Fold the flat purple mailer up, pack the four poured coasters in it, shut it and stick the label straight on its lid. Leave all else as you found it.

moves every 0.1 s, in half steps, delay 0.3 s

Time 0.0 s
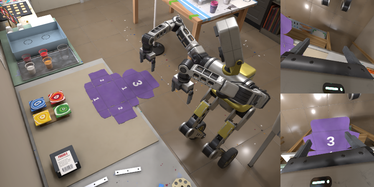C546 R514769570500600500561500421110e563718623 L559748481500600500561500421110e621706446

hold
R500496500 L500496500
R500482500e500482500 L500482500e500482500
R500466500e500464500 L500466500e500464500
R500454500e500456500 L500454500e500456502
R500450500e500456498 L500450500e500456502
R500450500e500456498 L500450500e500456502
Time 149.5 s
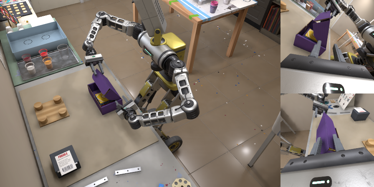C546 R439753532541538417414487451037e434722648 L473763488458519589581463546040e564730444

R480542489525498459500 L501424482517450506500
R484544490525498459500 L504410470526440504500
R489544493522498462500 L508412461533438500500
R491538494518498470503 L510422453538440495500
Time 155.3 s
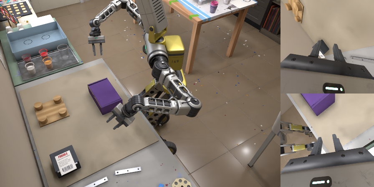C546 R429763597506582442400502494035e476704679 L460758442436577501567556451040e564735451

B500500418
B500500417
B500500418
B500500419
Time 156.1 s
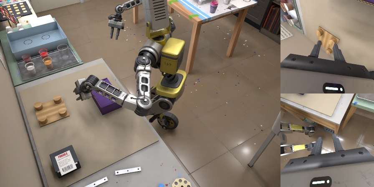C546 R454763647477582447410502543035e535704696 L406758497444577532535556425040e502735454

B500500431
B500500435
B500500439
B500500444
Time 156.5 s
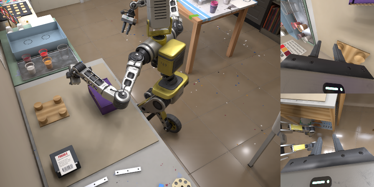C546 R474763665465582454422502563035e564704694 L392758530453577544516556419040e475735466

B500500449
L500500498 B500500454
R498500500 B500500460
B500500467
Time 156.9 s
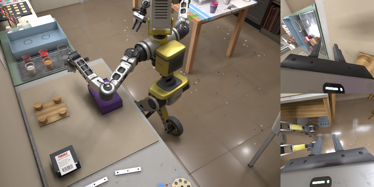C546 R491763675458582461434502575035e587704687 L387758556461577551502556417040e456735480

L500500498 B500500473
B500500479
B500500486
R499500498 L500500498 B500500493
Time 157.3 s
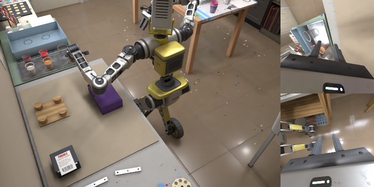C546 R506763681452582467446502584035e601704680 L386758578469577556490556418040e445735492

B497500498
B490500500
B479500501
L500498498 B468500501
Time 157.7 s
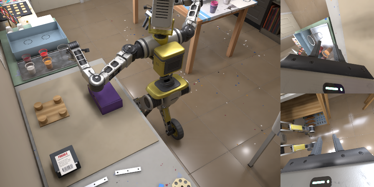C546 R511763682451582469450503587035e605704677 L387758585472577558486556418040e441735496

B458500500
B451500500
B444500501
R500500500 B439500501
